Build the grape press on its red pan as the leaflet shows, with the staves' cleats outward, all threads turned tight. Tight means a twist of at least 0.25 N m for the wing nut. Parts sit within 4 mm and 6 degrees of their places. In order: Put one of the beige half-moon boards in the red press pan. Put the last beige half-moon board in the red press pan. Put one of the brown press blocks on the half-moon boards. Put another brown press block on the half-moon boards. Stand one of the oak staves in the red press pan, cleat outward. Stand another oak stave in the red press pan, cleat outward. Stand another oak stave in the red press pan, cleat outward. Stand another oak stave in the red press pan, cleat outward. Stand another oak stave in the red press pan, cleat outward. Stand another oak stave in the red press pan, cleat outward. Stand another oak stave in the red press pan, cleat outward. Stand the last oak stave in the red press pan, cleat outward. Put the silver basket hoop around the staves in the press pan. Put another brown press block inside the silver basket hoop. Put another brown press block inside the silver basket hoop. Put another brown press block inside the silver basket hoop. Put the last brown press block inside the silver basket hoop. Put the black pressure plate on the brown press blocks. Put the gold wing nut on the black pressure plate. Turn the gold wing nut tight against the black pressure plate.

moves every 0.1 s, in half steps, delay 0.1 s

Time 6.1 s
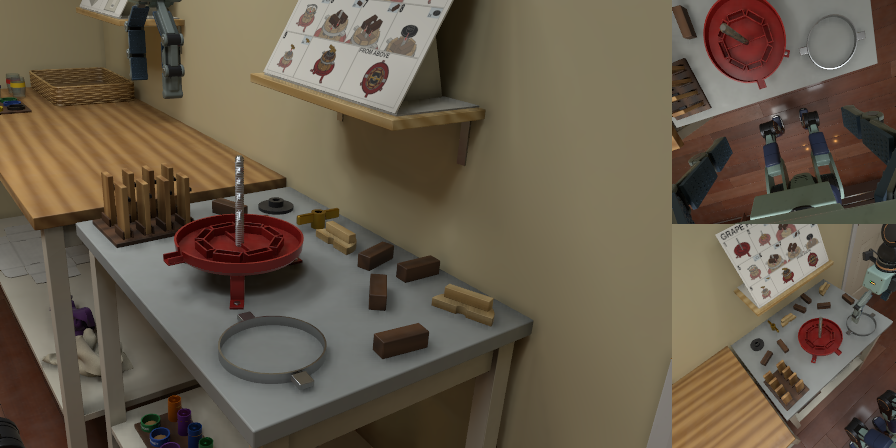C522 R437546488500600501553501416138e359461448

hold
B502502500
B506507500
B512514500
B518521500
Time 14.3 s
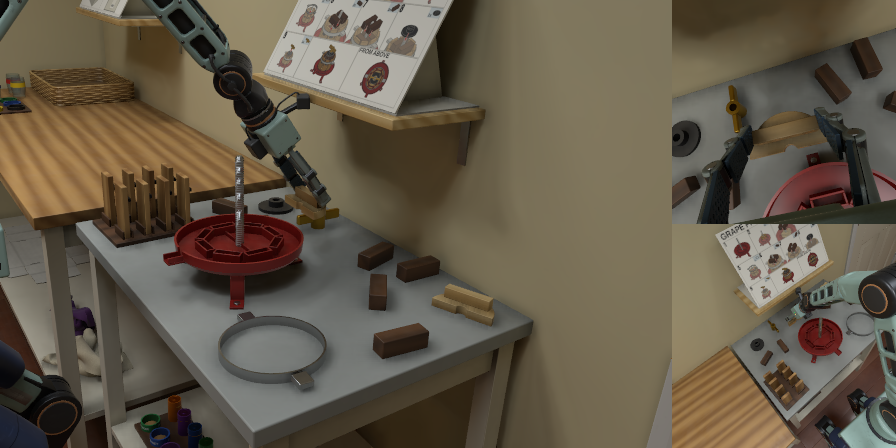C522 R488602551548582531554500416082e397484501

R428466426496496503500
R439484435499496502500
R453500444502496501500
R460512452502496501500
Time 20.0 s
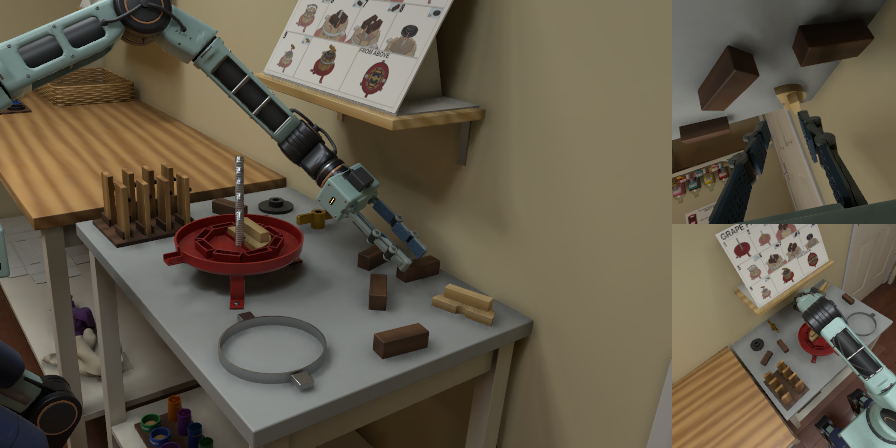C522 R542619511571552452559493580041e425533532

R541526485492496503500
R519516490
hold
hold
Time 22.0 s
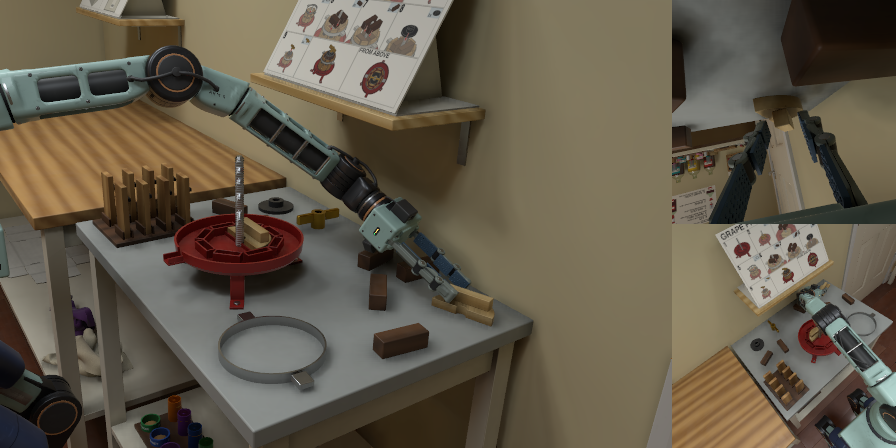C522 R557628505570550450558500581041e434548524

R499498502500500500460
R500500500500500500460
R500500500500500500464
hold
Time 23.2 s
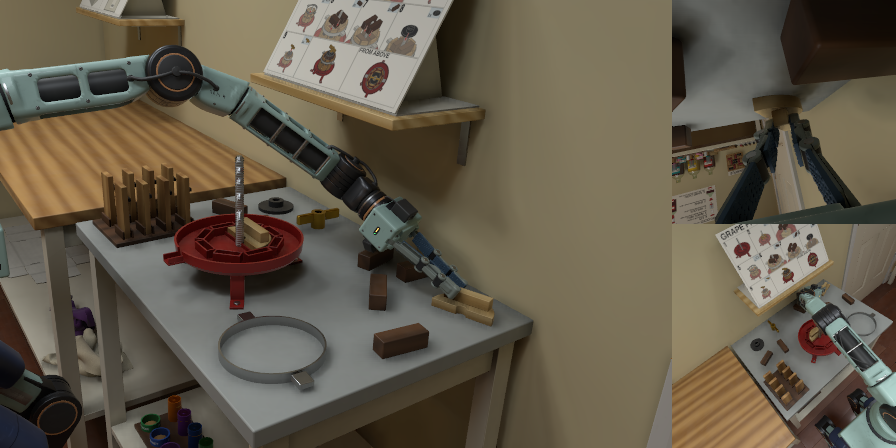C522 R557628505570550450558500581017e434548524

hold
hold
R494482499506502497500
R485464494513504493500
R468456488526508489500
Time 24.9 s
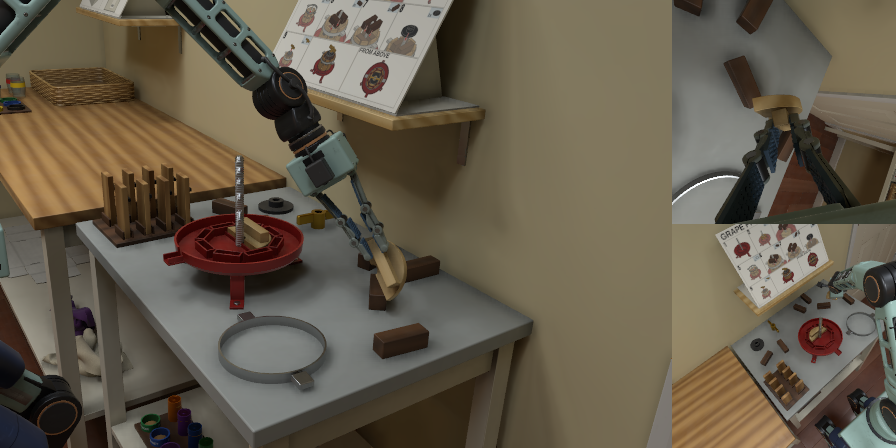C522 R517604493552584489581447476017e411491488

R441468496551546527500
R443470497548548529500
R442470499545550535500
R443472502541550537500
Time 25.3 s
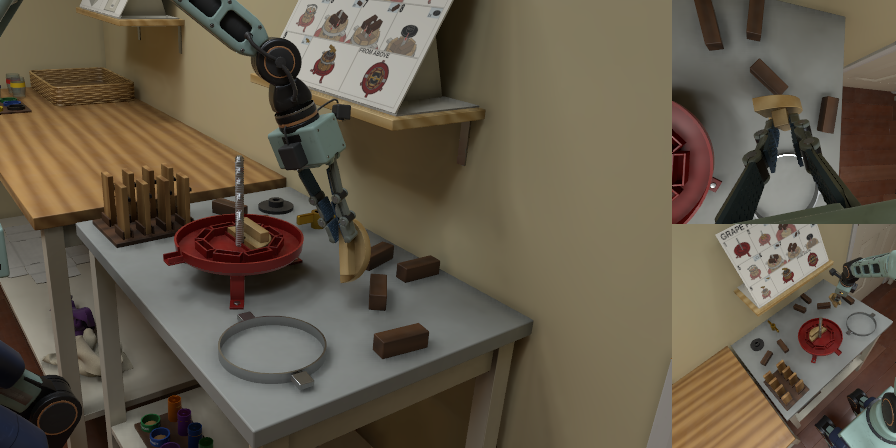C522 R504597492533594507571480433017e405487475

R443474502539552538500
R442478504534552543500
R440480507532550546500
R438484511529550549500
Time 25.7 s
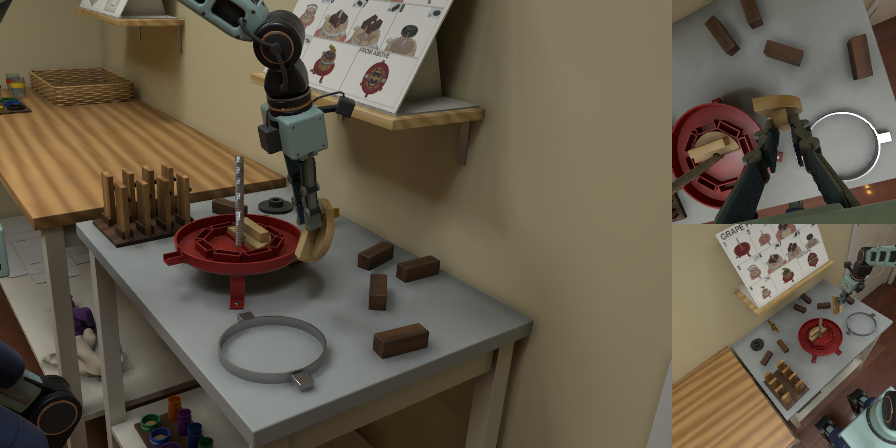C522 R491592492510597524539518410017e404487470

R441488510526550550500
R441492514522550554500
R442496517518548557500
R442500521516546560500
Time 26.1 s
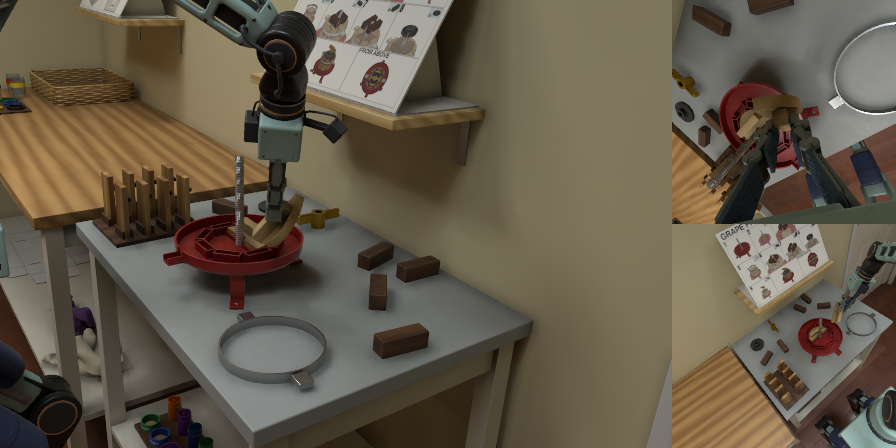C522 R477590495486590541492540409017e408490468

R444504525514544559500
R448510527511542562500
R451516533507540565500
R462524539506536562500e545548487
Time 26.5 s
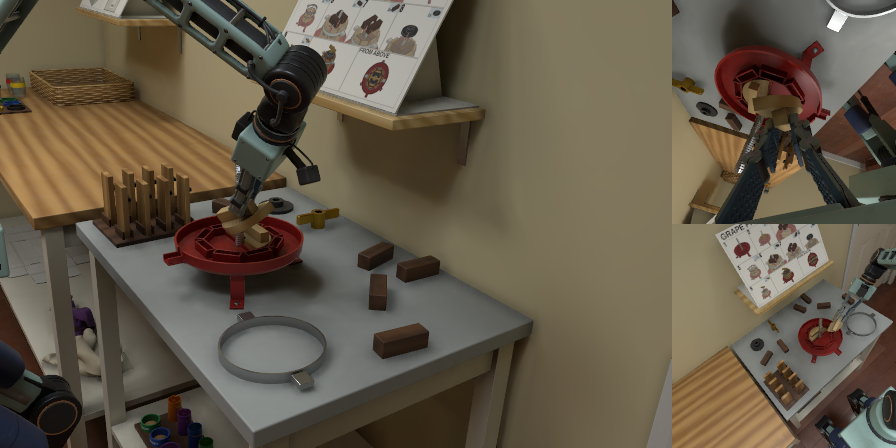C522 R466591499467576555450535421017e413495466

R472532546505532559500e547554488
R486536545504526549500
R498540542503520538500
R503542529502512522500
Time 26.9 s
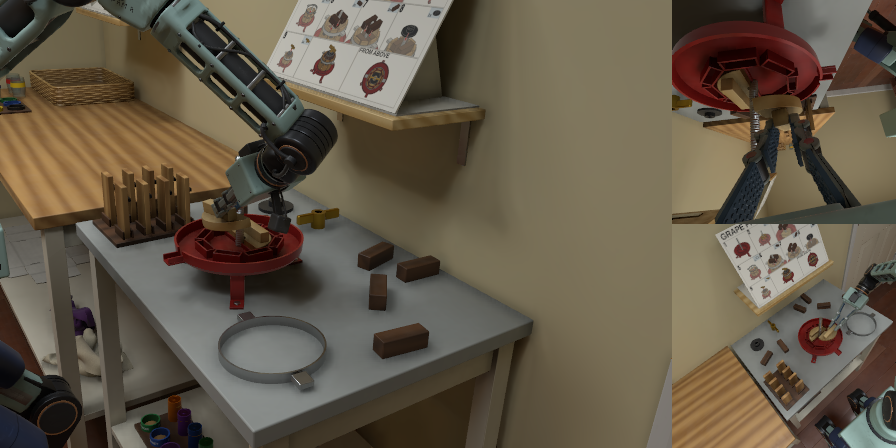C522 R460598509452556568422509438017e423506465

R504540513502506510500
R502524505
R500506500
hold
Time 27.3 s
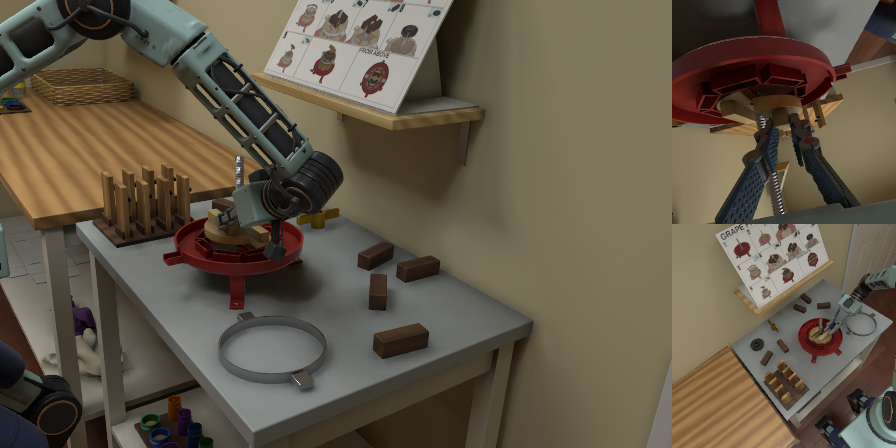C522 R461606513450549571418501442017e429514465

hold
R504502502
R507504504
R509508505500502500500
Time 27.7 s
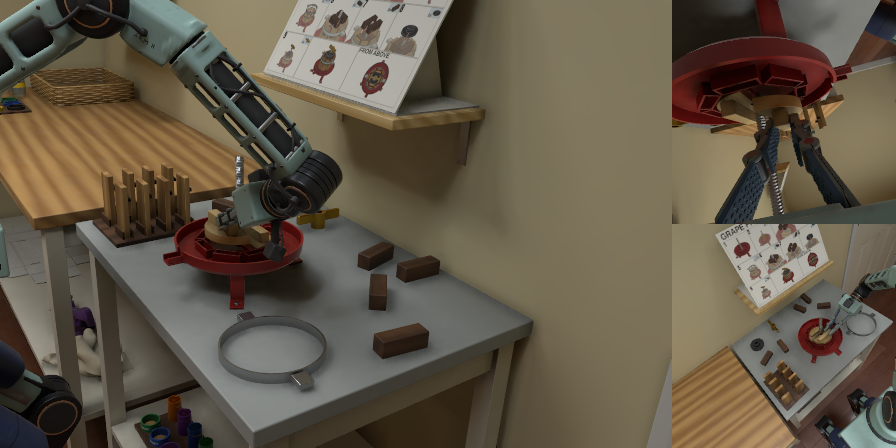C522 R461606513450550571418501442017e429514465

R505510503
R502512501
R500514500
R498512499
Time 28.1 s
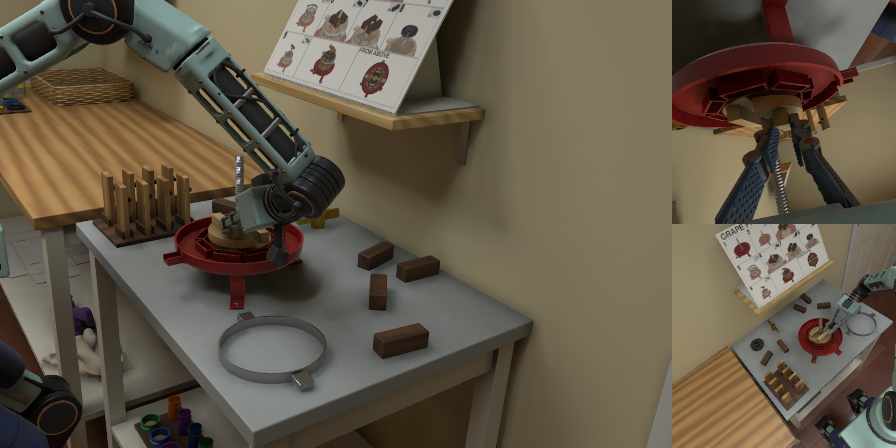C522 R462608514451550572418501443017e430516465

R498508499
R499508497
R499512497
R500512500
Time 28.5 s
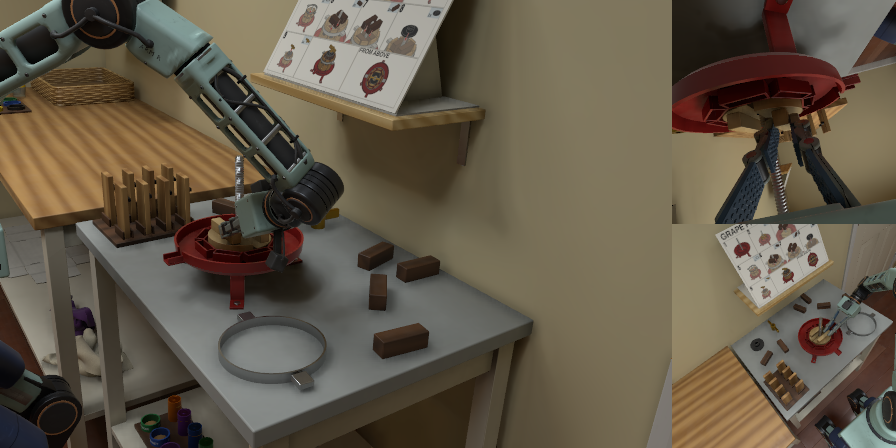C522 R462611513451550572418501443017e431517464

R502510501
R502506501
hold
hold
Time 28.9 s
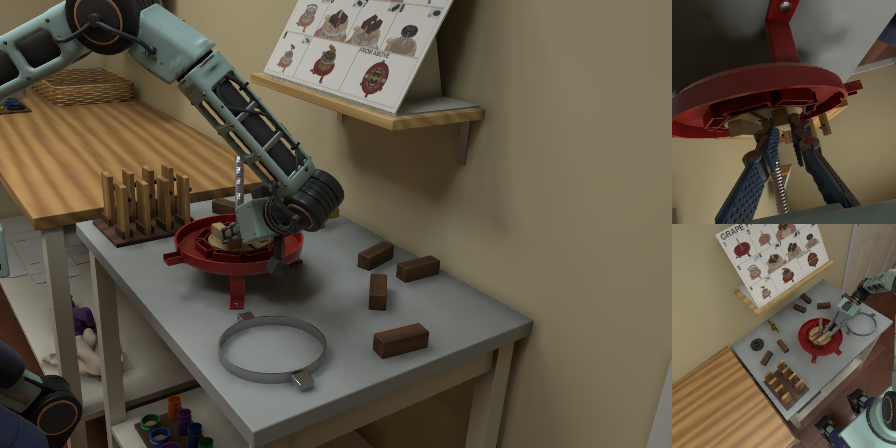C522 R462613513451550572418501443017e431519464

R500502500497500501510
R500502500497500501507
hold
hold
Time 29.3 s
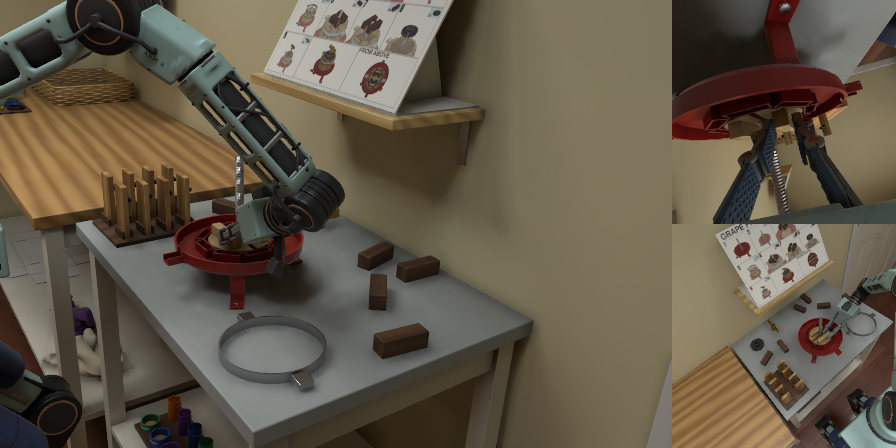C522 R462613513451550571418500443024e431519465

R505494494
R515486481
R524480472500500496500
R529478470498498490500
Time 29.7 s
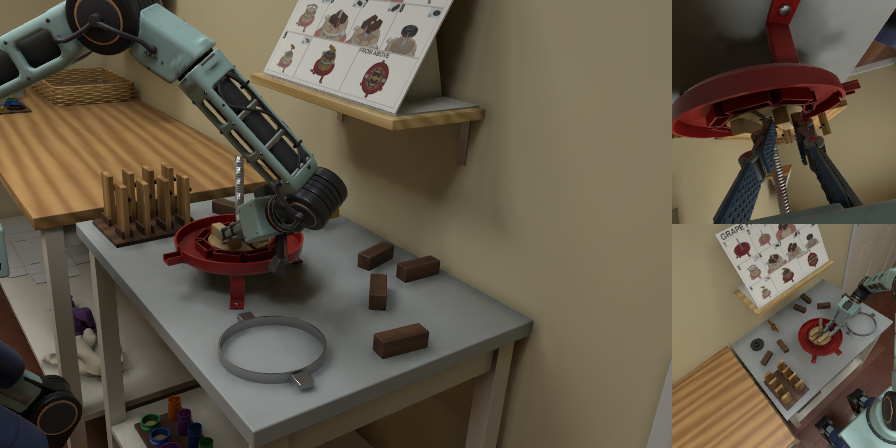C522 R464611511451551571418500443024e431519464

R540476476492494480500
R554478478487492464500
R561482487482488452510
R565488491478484446500
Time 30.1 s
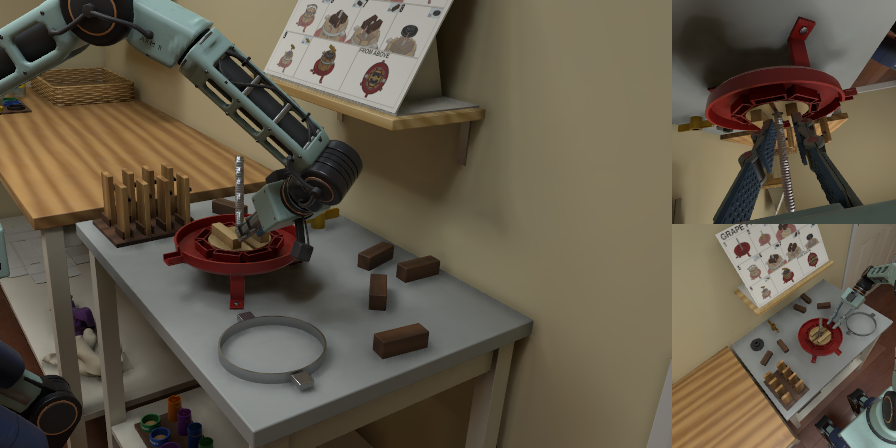C522 R474606505460565565422513439024e428512466

R568494499476480442531
R568500499471478442500
R567502501469476443537
R565508505468474445500
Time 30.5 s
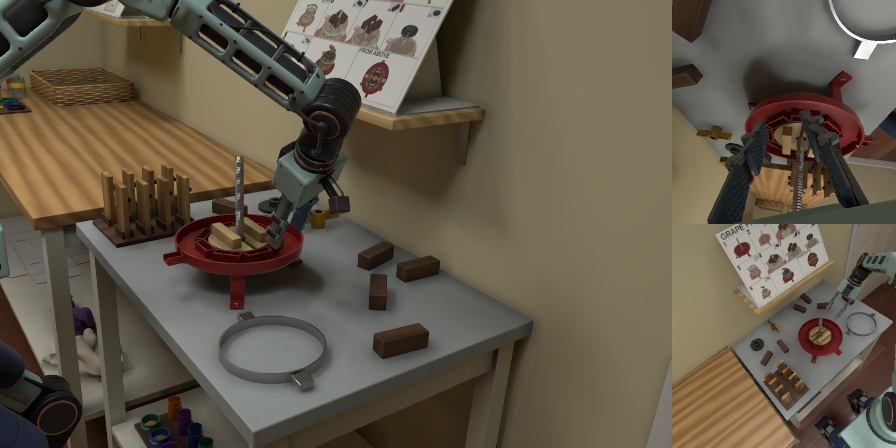C522 R489605505484588545443529424059e421502475

R563514504467474447532
R563516504463474449500
R563520504461474453524
R564526506460474455500
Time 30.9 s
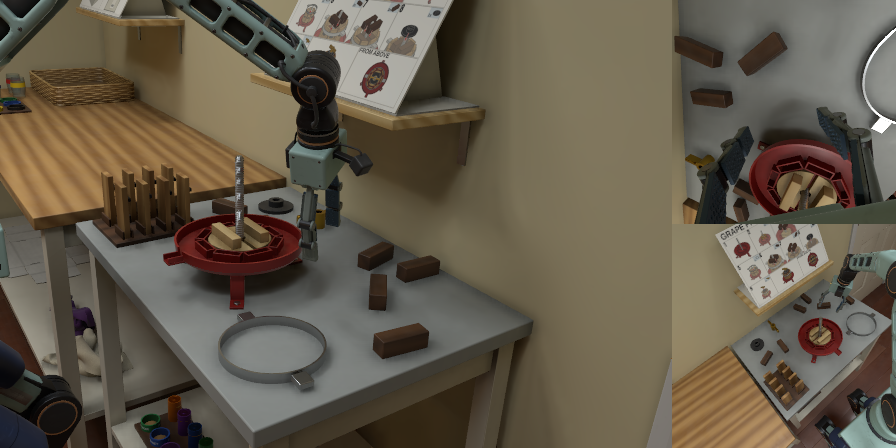C522 R503608506514597521471524407102e417497485

R564534506462476460500
R558540505466480466500
R546542502476488476500
R531540500487494486500
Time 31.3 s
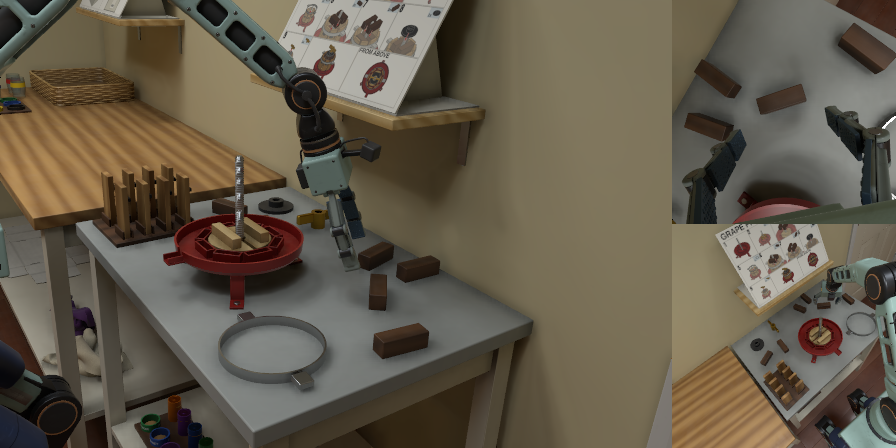C522 R517615507538592500491504400107e419500498

R519530499494498495500
hold
hold
hold
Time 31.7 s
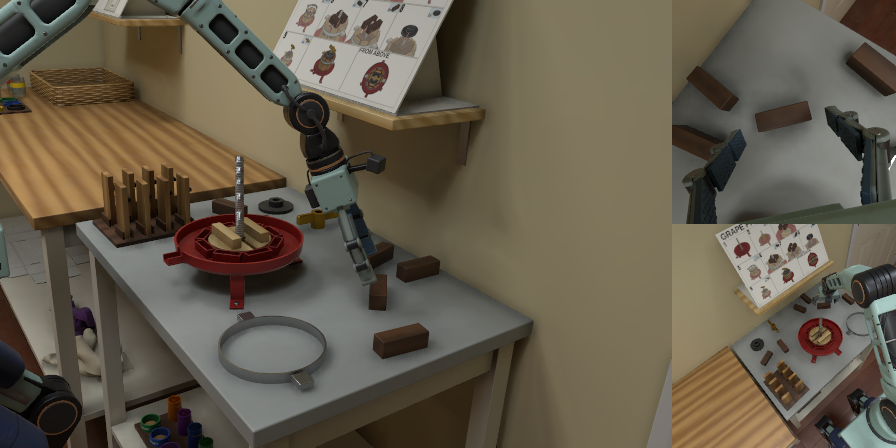C522 R520620507542591497493500400107e421503500

hold
R509520500
R518538500
R520546501
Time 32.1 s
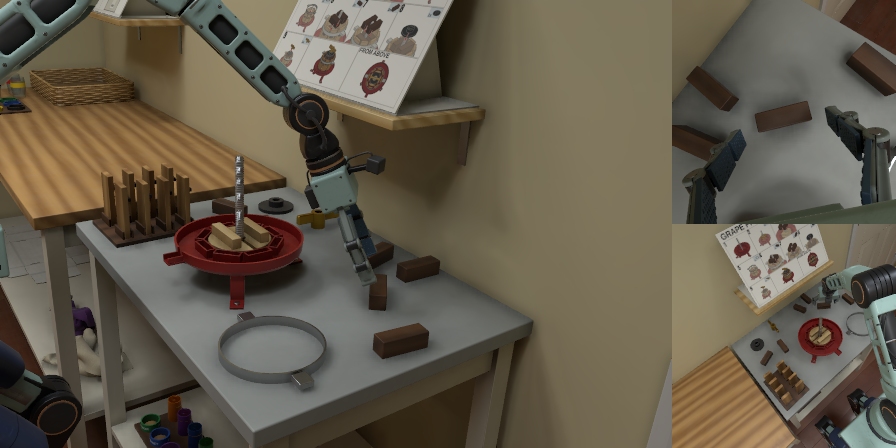C522 R521623507542591497493500400107e424506501

R518538500
R513526500
R507516499
R503506499
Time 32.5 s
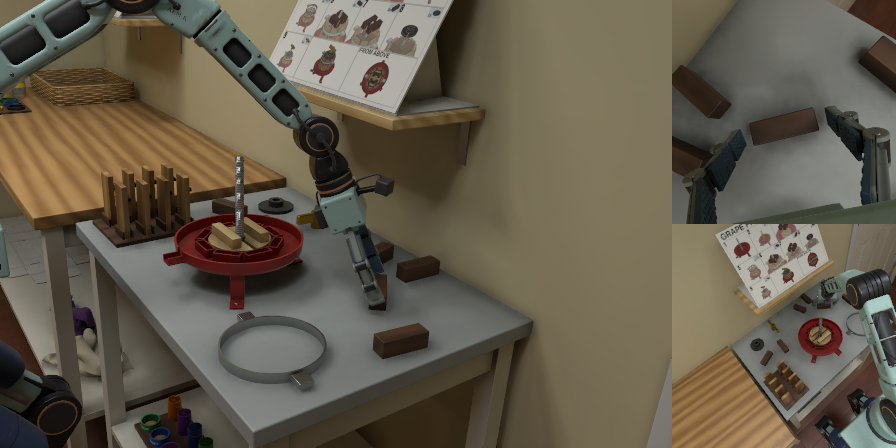C522 R525630507542591497493500400107e428512501

hold
hold
R500500500501500498464
hold
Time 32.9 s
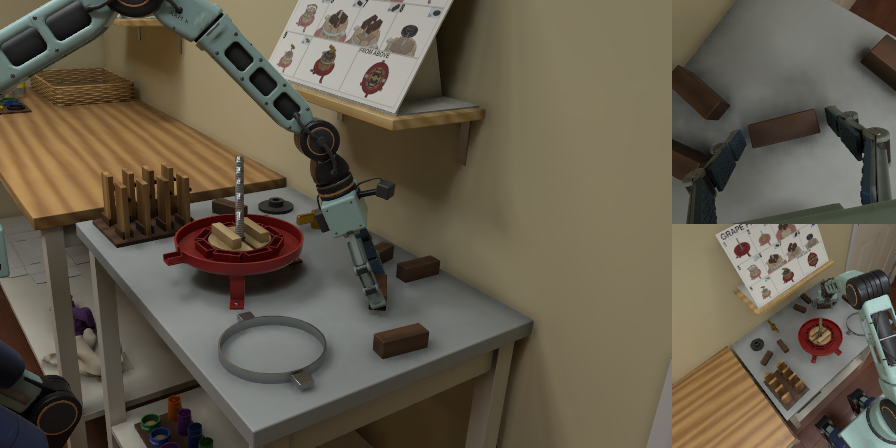C522 R525631507542591497493500400107e428512501

hold
hold
hold
hold
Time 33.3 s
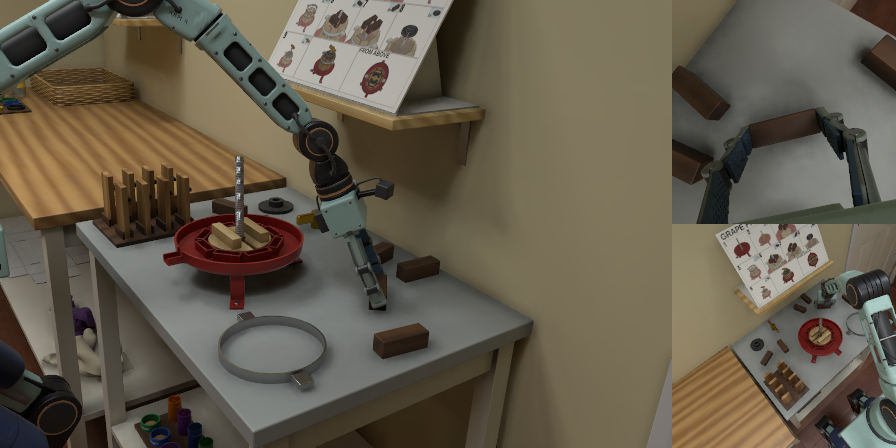C522 R525631507543590498493501400083e428512501

hold
hold
R497480501499502502500
R490458502499506502500
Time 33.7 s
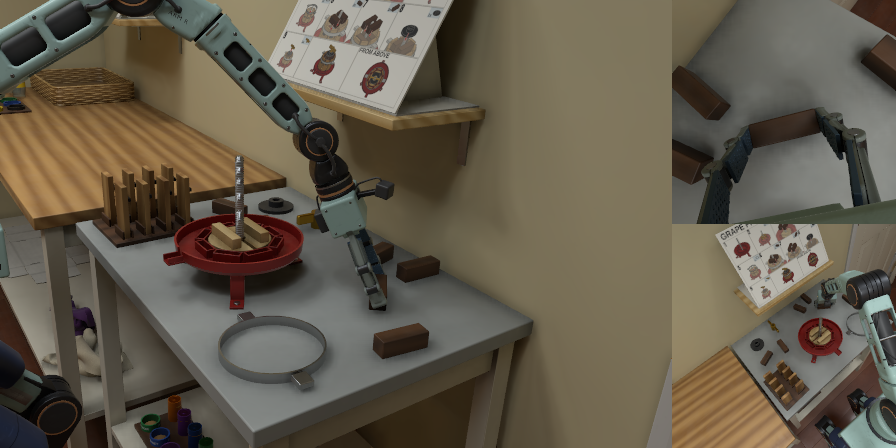C522 R525629507542591497492501400082e427511501

R472440506501514503500
R454434510501520503500
R439436513500528504500
R426440516501534507500
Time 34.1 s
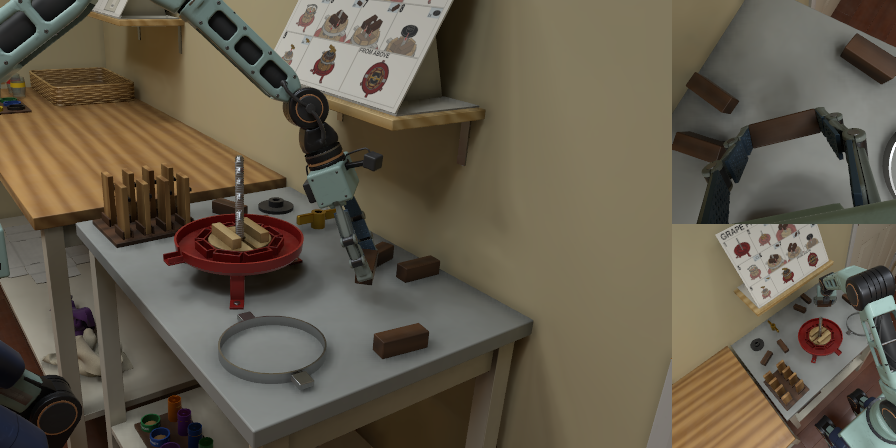C522 R515616509540591492478501402082e417500507

R419446517500536504500
R417450517498538504500
R414456518498540504500
R414462518498538504500e436468528
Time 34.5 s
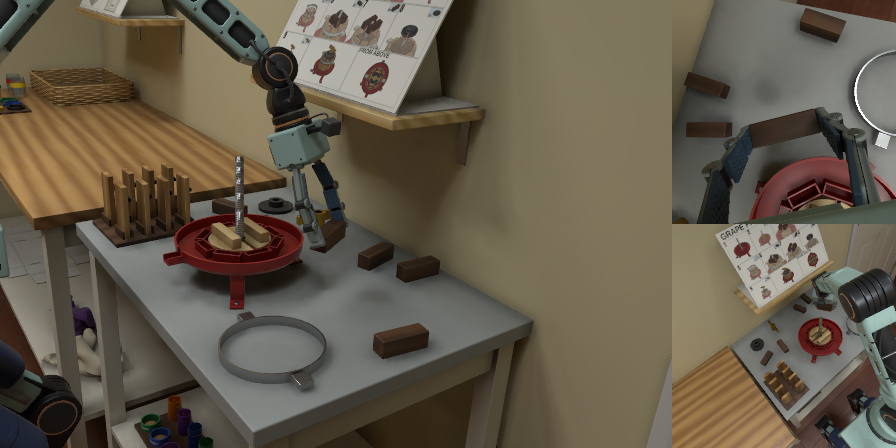C522 R497605513534592482451501413082e401491516

R412466517497538501500e436472523
R412470517496538500500
R411478519496538500500
R417488517496536498500
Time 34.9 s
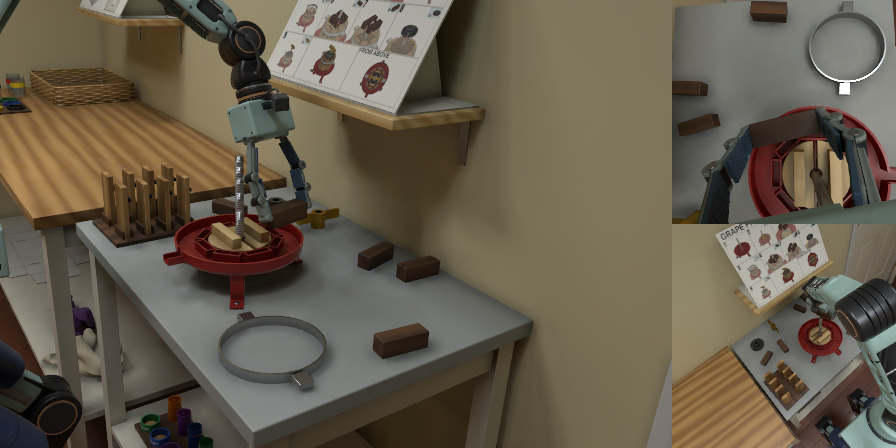C522 R478598517528592472429500429082e387485520

R432502514496528498500
R449518512496520498500
R471530508498512499500
R487534504498506499500
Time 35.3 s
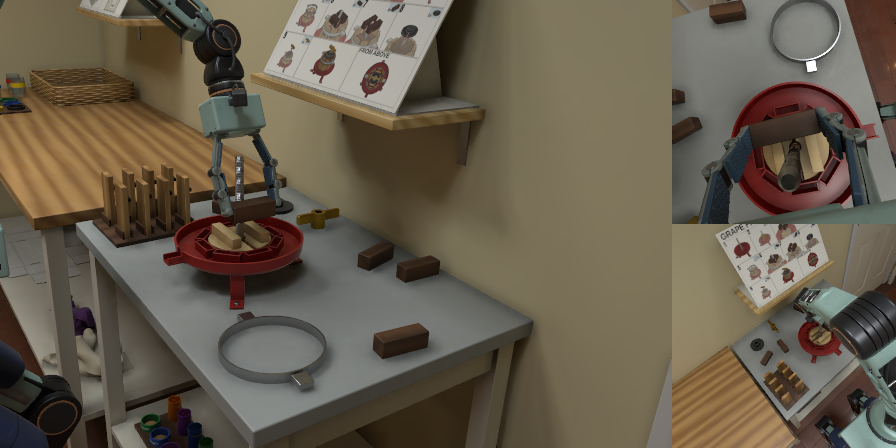C522 R466601519525591466419501442082e381485525

R496522500
hold
R500500500
hold
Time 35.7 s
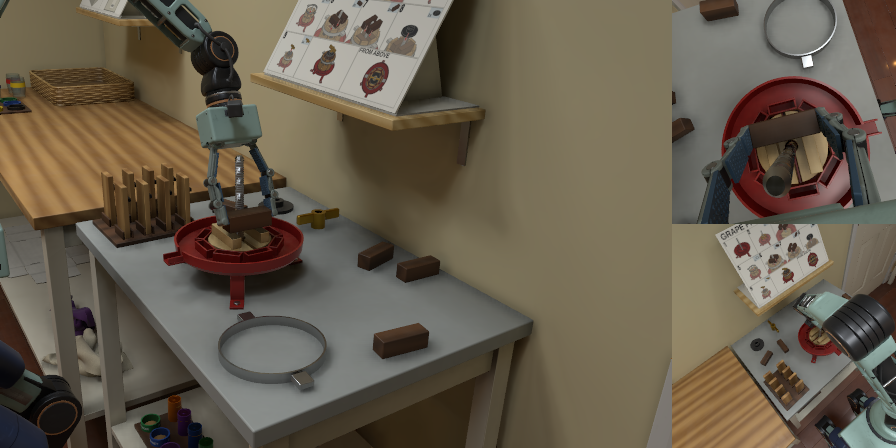C522 R466604519525591466418500443082e382486526

hold
hold
R498504504502500501500
R496508507
R495506504
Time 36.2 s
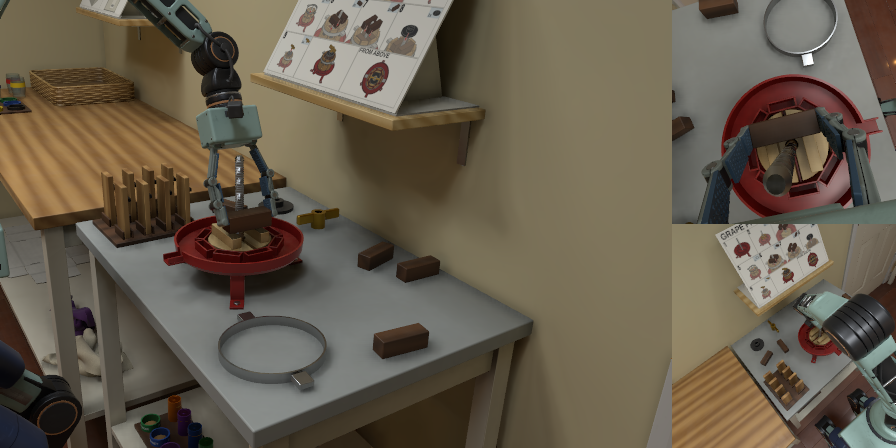C522 R466605520524591466418500443082e382487526

R498504504
R500508500
R500512500
R500508500
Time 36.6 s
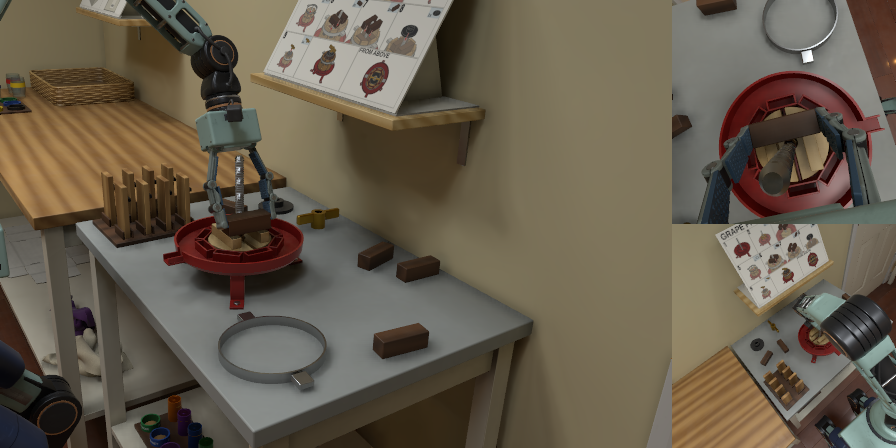C522 R465607520524591466418500443082e383487527

R500502500
hold
hold
R500502500500500500513
hold
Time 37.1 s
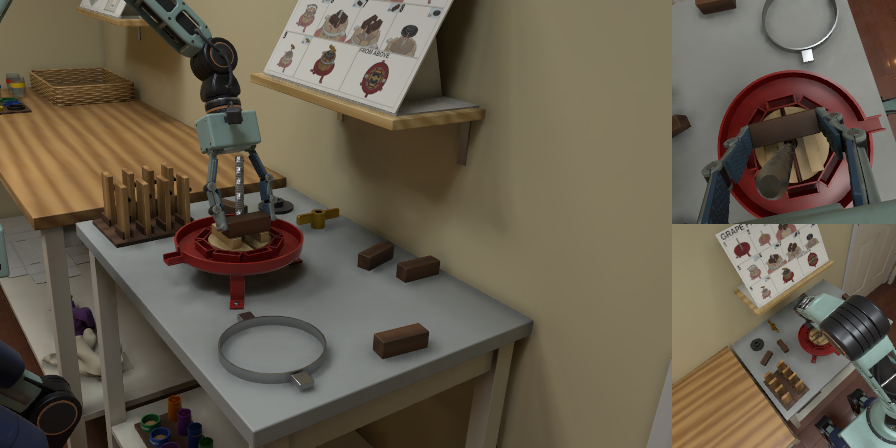C522 R465607520524591466418501443084e382487528

hold
hold
R498488504
R492470511
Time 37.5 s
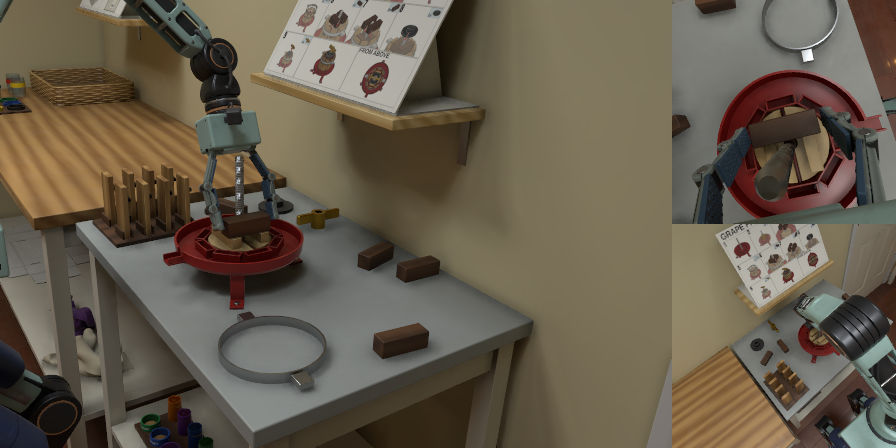C522 R465606521524591466418501443096e382487527

R487456525
R484456535
R481466558498502499500
R479484584496504498500
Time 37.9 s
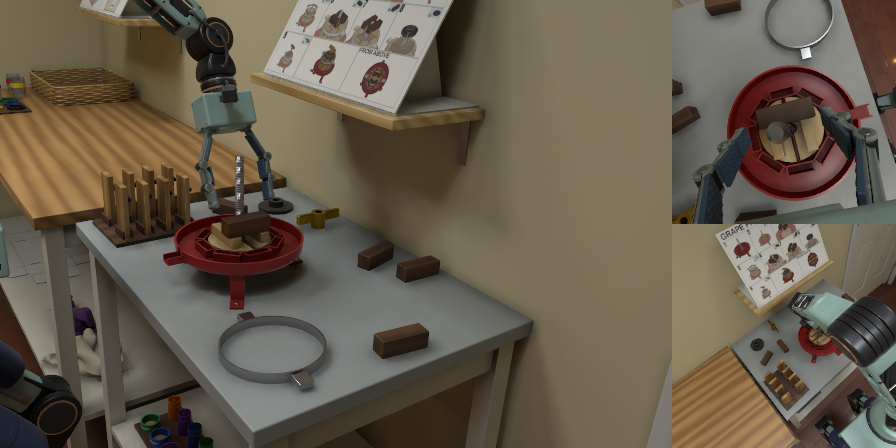C522 R462597529525591466418501443096e377484526

R477506605496504495504
R479522613496504495500
R482532617496506495508
R487538617497506496500
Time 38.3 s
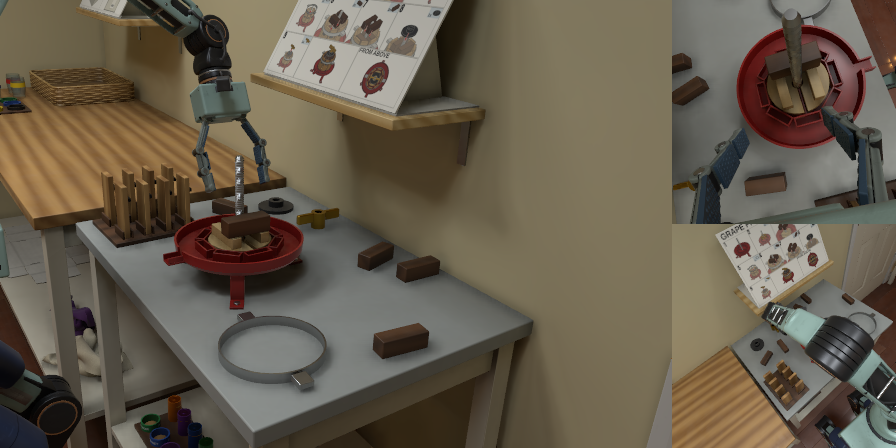C522 R457601553526589462416502446104e375493540

R492544615497504496504
R497546614496504498500
R503548598497504501500
R510550573497504501500
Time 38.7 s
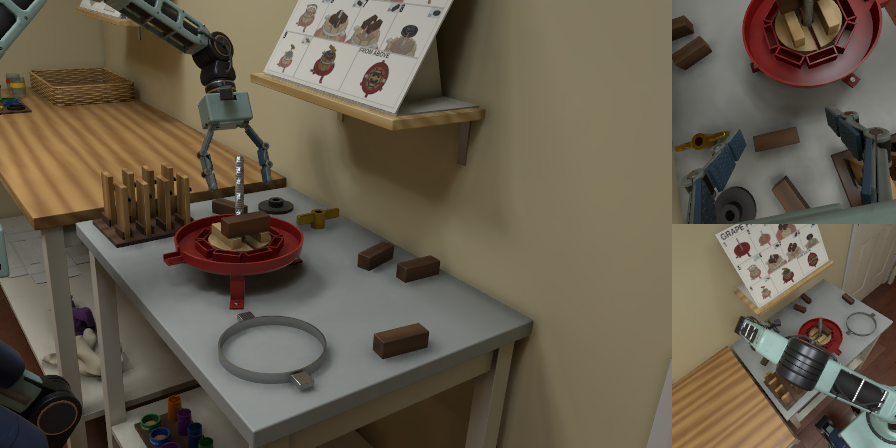C522 R455610575525587459414501449108e377507552

R514550543
R516546513
R512534495
hold
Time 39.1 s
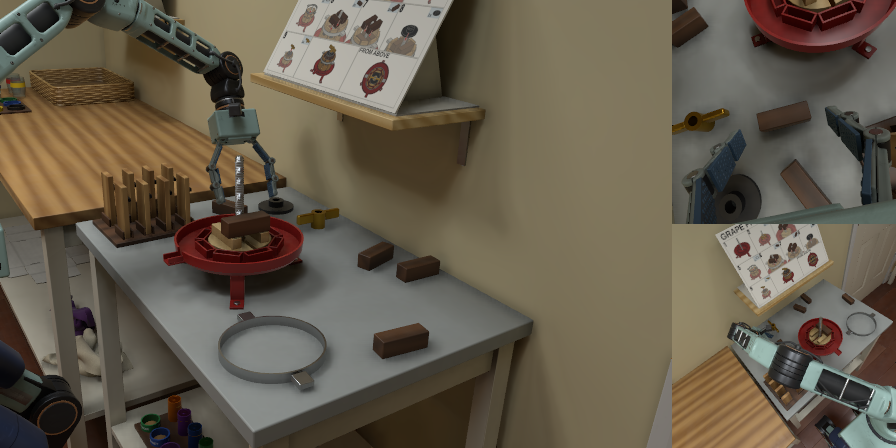C522 R458621582524587457413500450108e382521560

hold
hold
hold
R505518494
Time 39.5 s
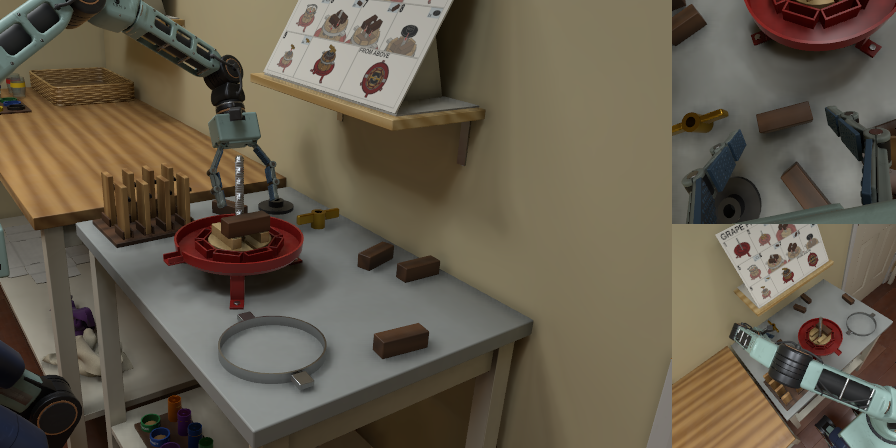C522 R458621582525587458413500450108e382521559

R510534485
R510540480
R509536482500498500500
R506526488
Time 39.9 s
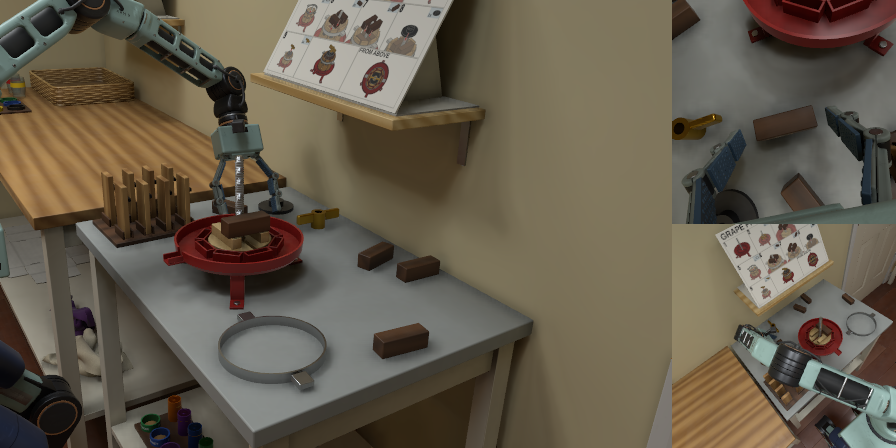C522 R460628579524587457413500450108e384523560

R504516493
hold
hold
R502500501500500500464
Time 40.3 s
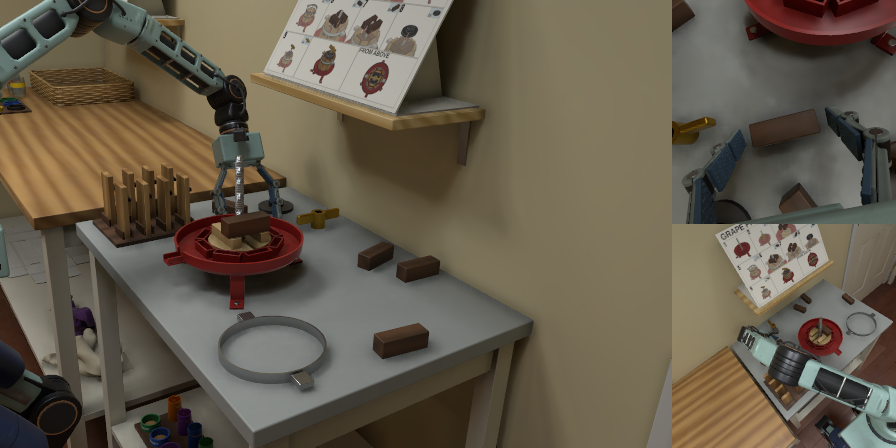C522 R461631578525587458414500450108e385525560

hold
R500500500
hold
hold
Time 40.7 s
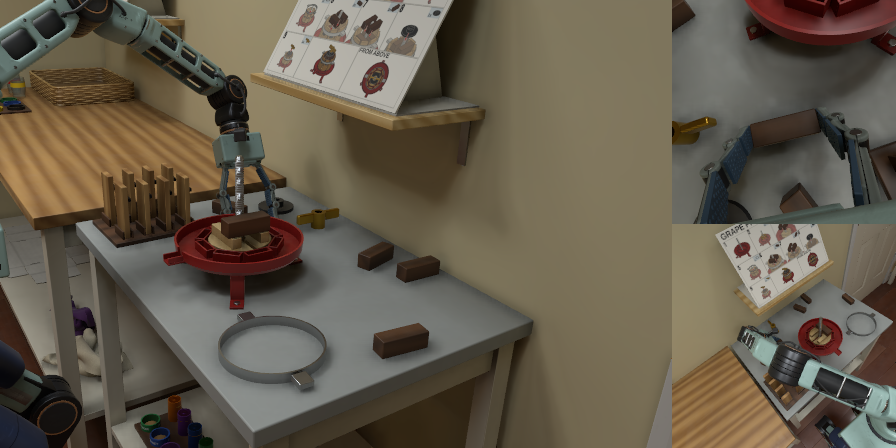C522 R461631578525587457414500450083e385525560

hold
hold
hold
R499478497
R497452492
